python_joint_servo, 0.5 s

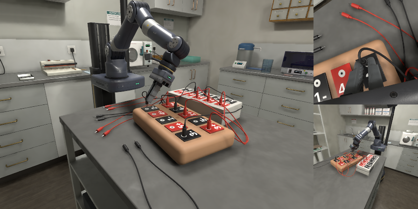R joints 6 63 48 -32 78 112, 633 -182 956, -17 -51 -85, -95 32 0, 11. Torso joints 549. Base. Camera 1148 -602 1170, -70 63 -34, 66 75 2
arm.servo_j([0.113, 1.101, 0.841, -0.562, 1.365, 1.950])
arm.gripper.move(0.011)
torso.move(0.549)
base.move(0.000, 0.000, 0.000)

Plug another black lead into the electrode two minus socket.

arm.servo_j([0.113, 1.117, 0.850, -0.565, 1.341, 1.964])
arm.gripper.move(0.000)
